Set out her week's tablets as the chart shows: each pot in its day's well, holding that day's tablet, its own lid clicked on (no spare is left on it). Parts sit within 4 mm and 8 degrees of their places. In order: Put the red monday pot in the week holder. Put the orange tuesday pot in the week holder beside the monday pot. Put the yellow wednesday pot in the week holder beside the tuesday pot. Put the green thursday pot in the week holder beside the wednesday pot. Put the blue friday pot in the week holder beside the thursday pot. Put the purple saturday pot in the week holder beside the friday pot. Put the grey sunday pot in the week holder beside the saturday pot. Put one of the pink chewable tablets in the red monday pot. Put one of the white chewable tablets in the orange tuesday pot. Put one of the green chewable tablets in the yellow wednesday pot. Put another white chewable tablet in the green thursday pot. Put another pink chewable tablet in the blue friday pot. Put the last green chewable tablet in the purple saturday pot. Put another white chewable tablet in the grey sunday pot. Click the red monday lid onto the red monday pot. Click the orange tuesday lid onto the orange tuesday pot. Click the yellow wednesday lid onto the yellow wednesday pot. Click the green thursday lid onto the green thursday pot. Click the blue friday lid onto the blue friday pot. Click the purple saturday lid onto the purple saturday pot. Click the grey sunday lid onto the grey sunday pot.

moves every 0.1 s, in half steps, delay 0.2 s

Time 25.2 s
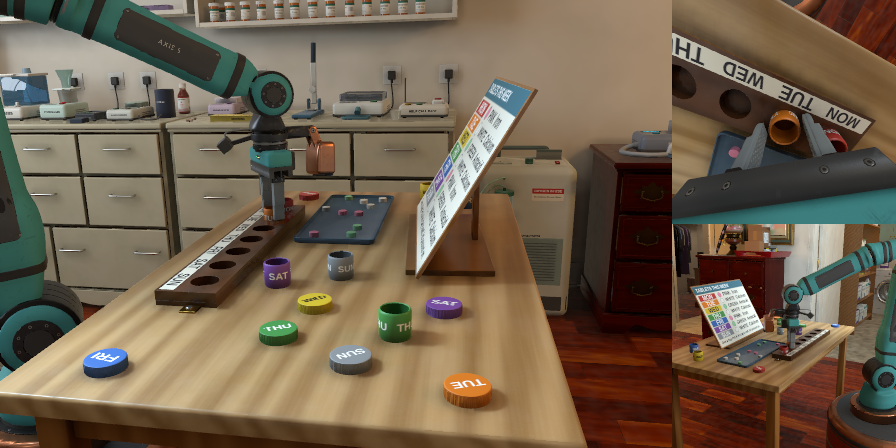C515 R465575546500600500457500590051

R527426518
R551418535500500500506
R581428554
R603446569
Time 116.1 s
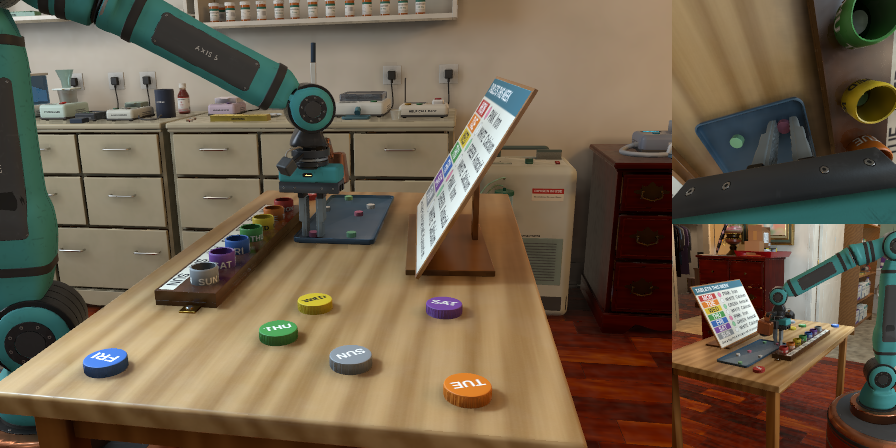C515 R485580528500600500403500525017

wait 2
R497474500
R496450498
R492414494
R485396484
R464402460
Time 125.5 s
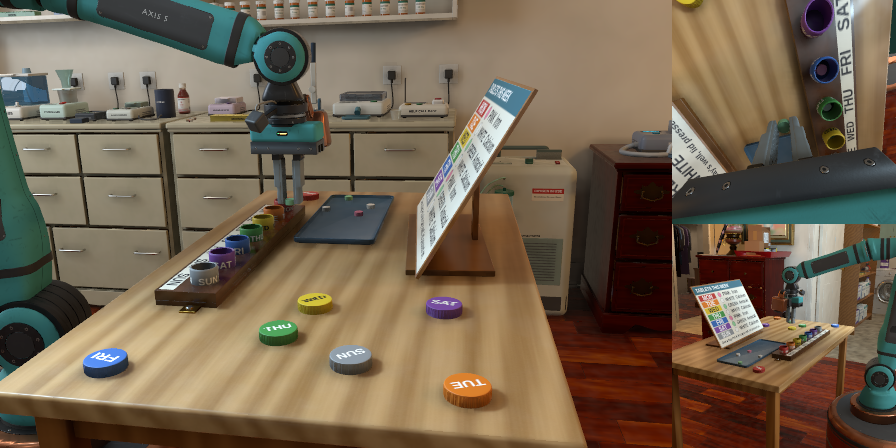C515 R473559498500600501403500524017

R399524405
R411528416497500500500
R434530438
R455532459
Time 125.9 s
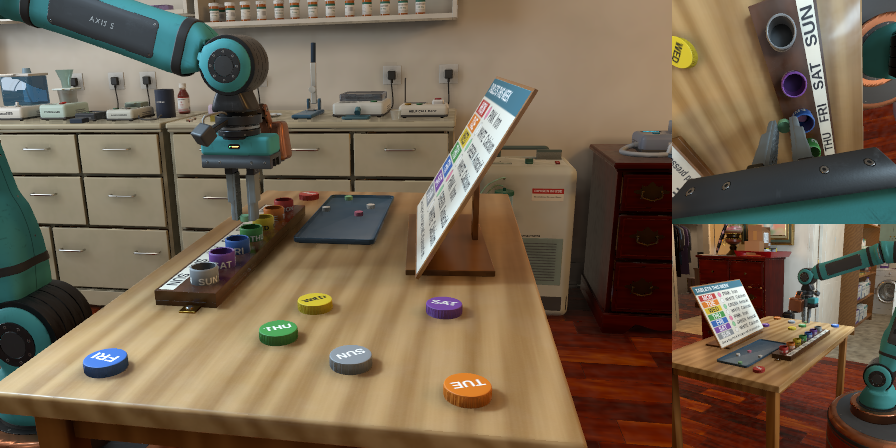C515 R457562482500600501403500525017

R477524478
hold
hold
hold
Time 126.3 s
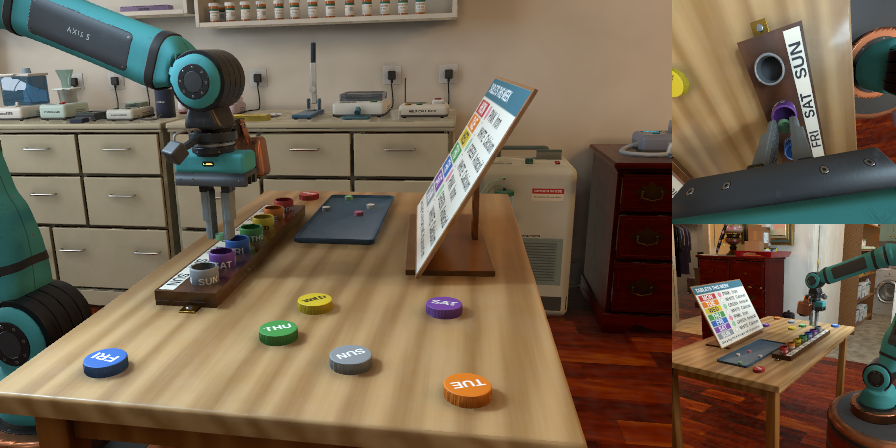C515 R452566477500600500403500524017

hold
hold
R499498501
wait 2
R497510500
R497520500
R499526501
R499522501
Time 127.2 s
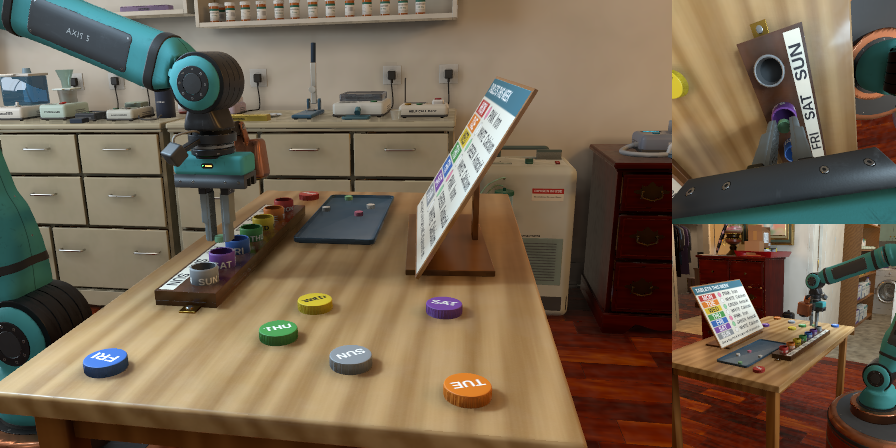C515 R452567477500600500403500525017

R499514501
hold
hold
R499498499
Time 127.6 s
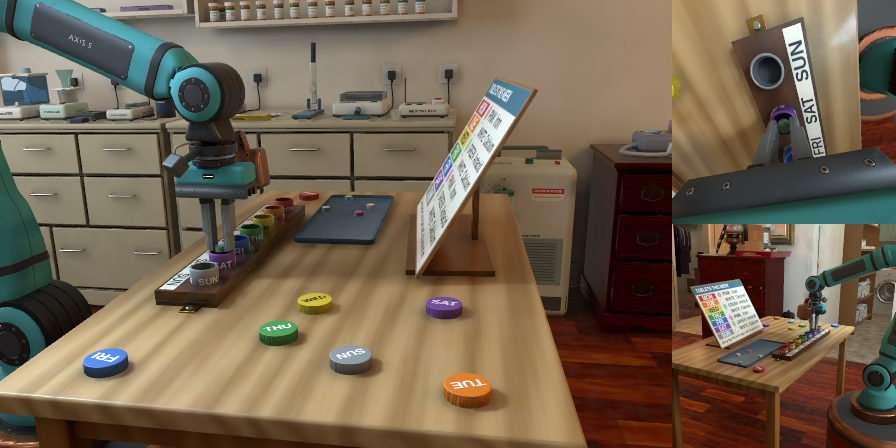C515 R452571477500600500403500525017

hold
hold
R499498501500500500510
R499498501500500500508
hold
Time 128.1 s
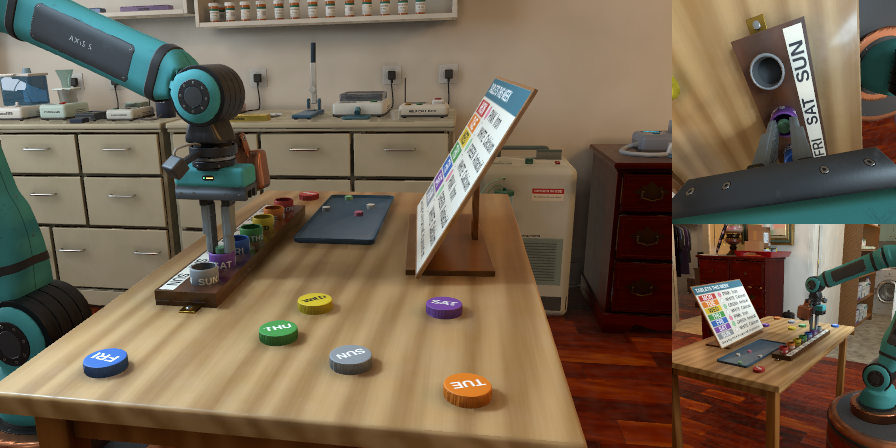C515 R452571477500600500403500525025

hold
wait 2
R503478506
R509458516
R526444544
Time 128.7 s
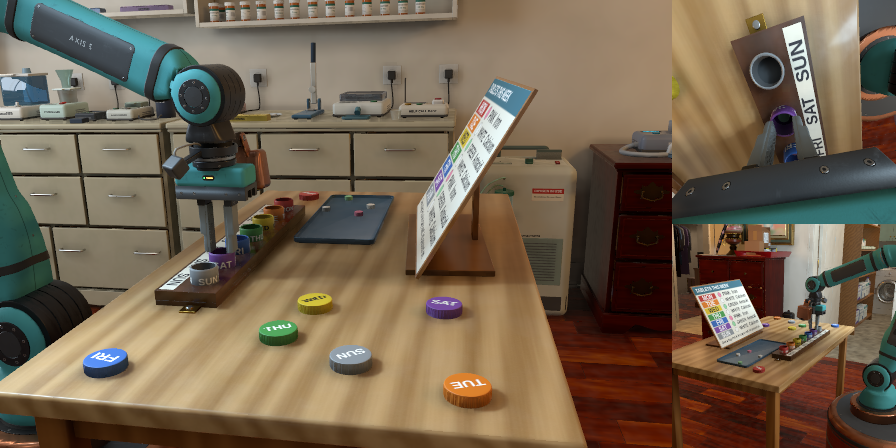C515 R452571477500600500403500525025

R542444570500500500505
R557454596
R568462611
R573470620
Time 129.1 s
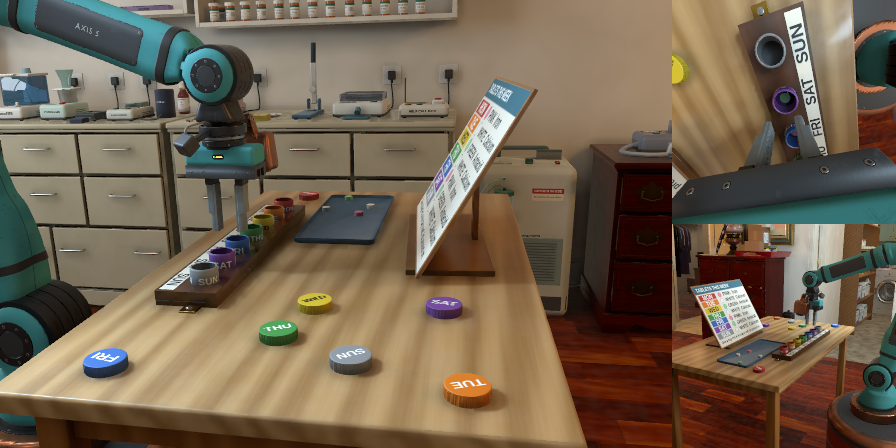C515 R457562486500600500403500525030

R574476624
R575480626
R575484626
R577488627
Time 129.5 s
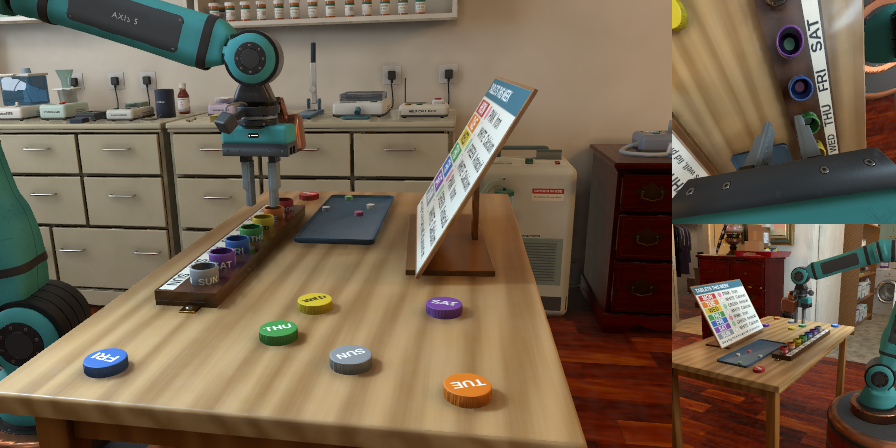C515 R469558505500600499403500525030

R577490627
R577494627
R575498626
R575502626
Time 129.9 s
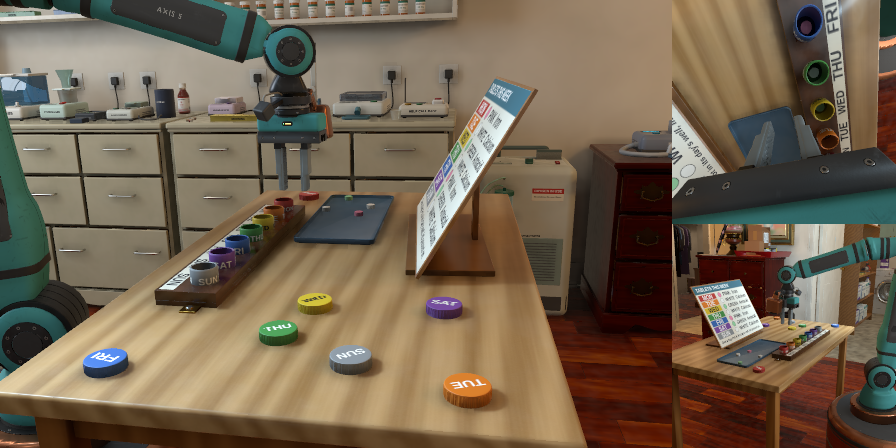C515 R481556524500600499403500525030

R575506626
R577510627
R578514626
R577516624
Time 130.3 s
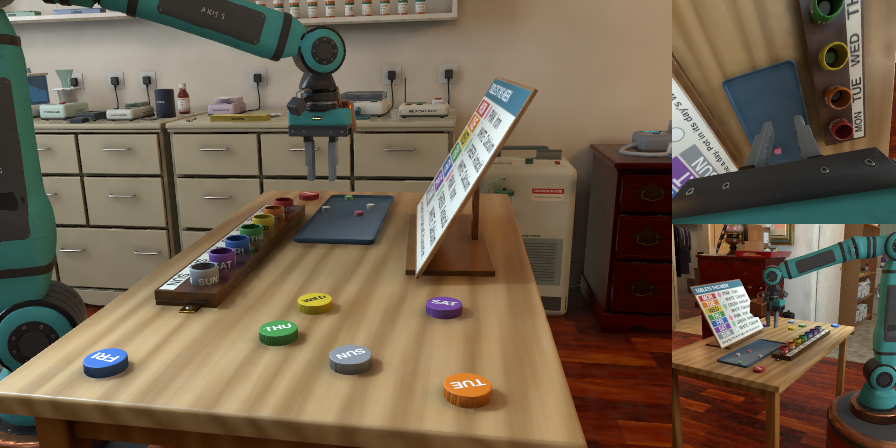C515 R493557544500600499403500525030

R577520624
R576524623
R573532620
R564546604
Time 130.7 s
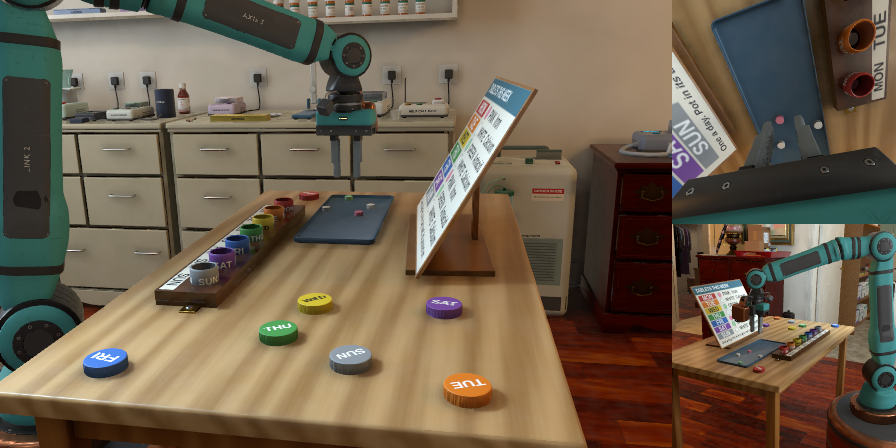C515 R505560564500600499403500525030

R549558582
R531560553
R517552528
R507536510
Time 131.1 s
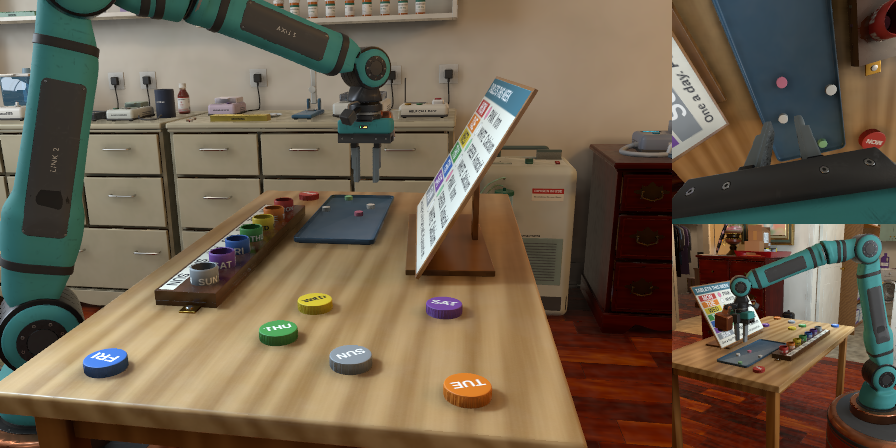C515 R513567577500600499403500525030

R503522503
R500510500
hold
hold
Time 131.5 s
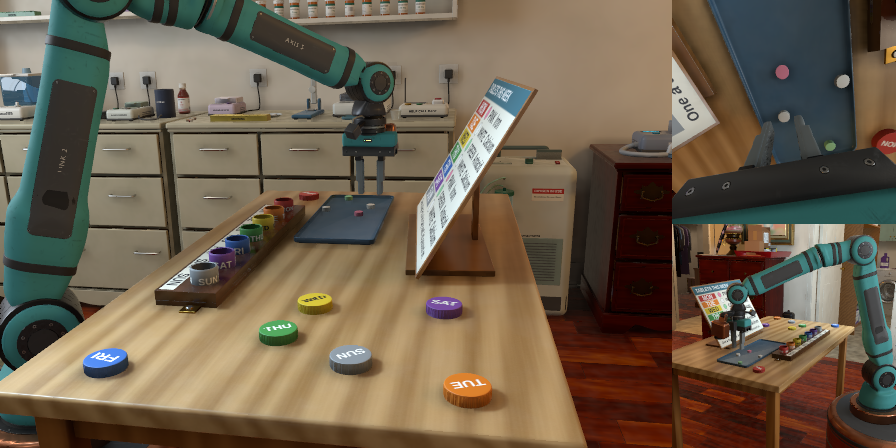C515 R515573580500600500403500525030

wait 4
R499496496
hold
hold
R499516499
R499536499
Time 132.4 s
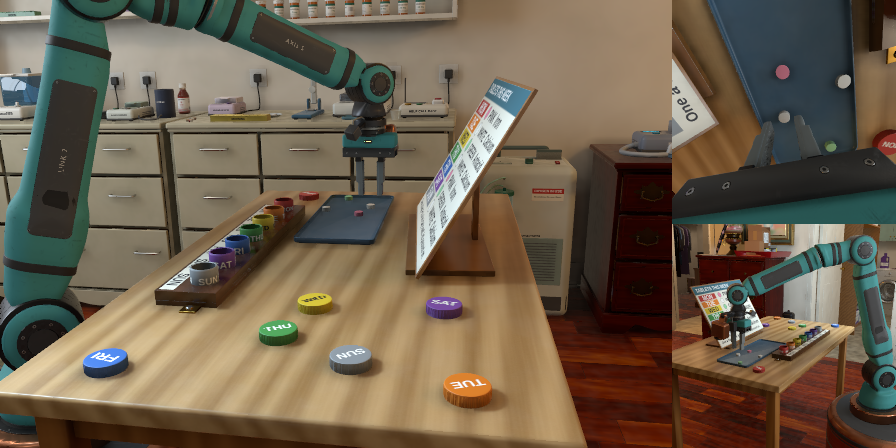C515 R515573580500600500403500525030

R499544499
R499536499
hold
hold
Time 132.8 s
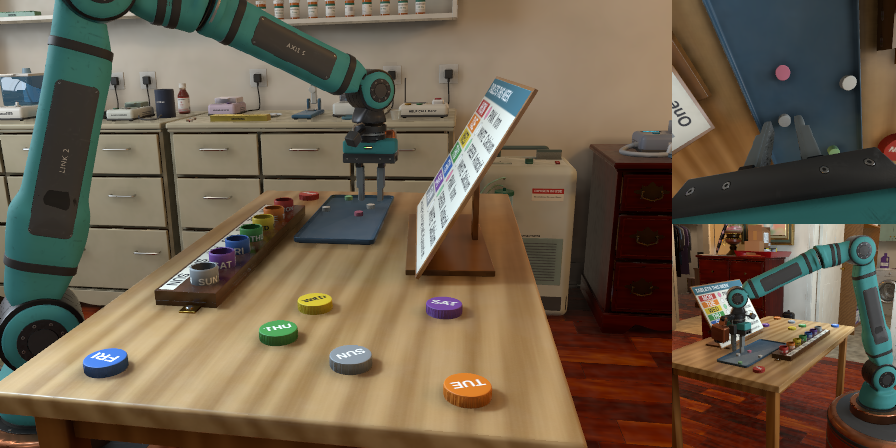C515 R515578580500600500403500525030

hold
hold
R499498499500500500495
hold
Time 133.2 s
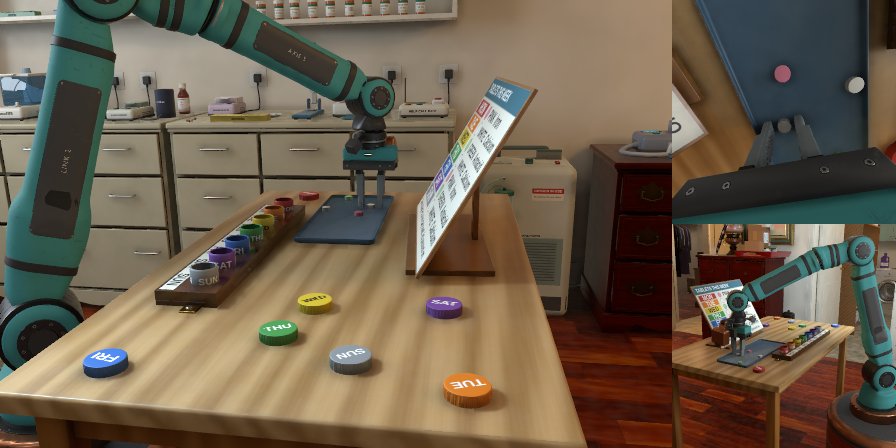C515 R515580580500600500403500525030

R499498499500500500495
hold
R499498499501500499495
hold
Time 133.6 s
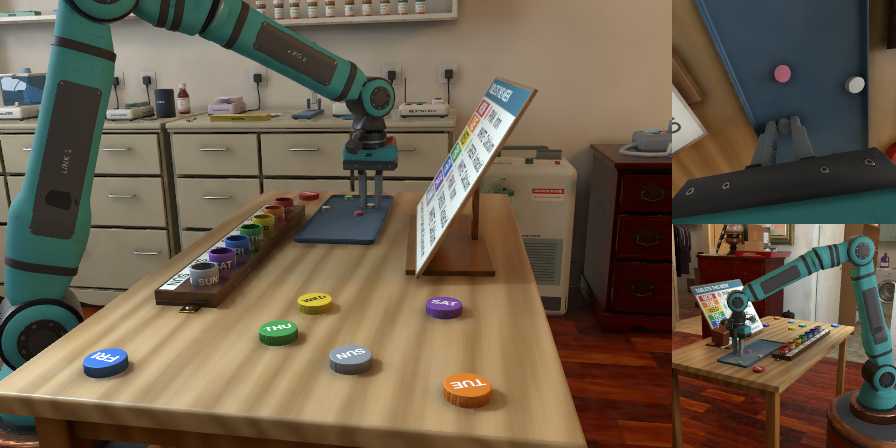C515 R515580580500600500403500525020

R499496499500500500495
R499496499500500500500
hold
hold
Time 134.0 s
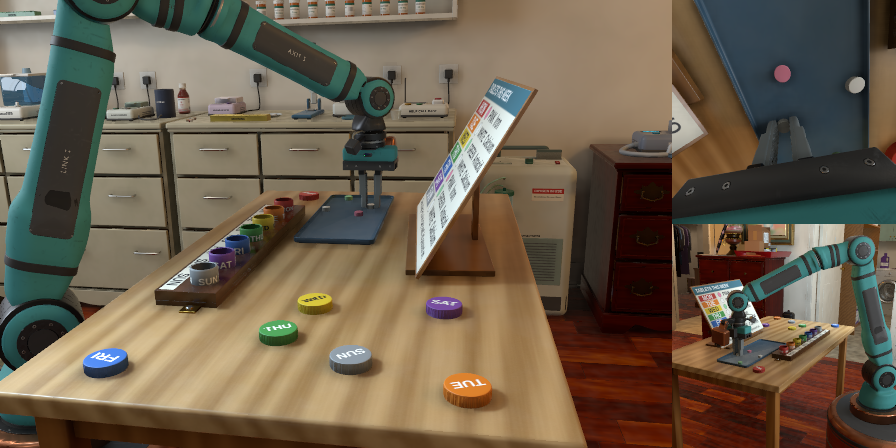C515 R515580580500600500403500525017

R497476497
R495452494
R490420482
R481400466
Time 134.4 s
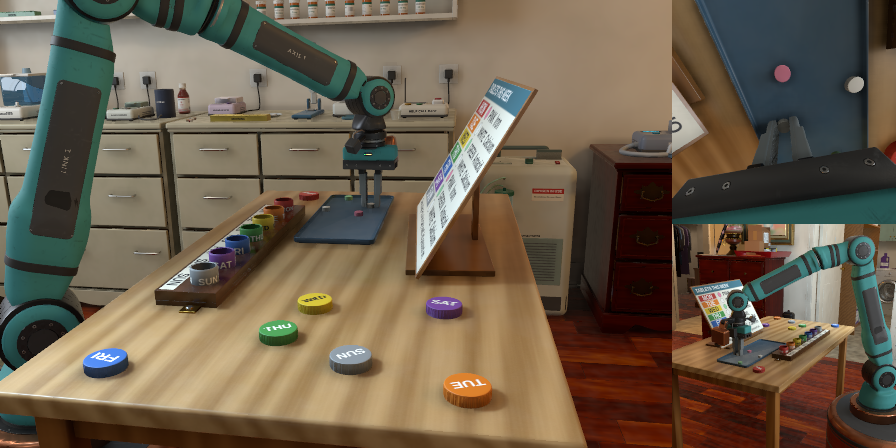C515 R515578580500600500403500525017

R465402440
R451418415
R440440395
R434458382
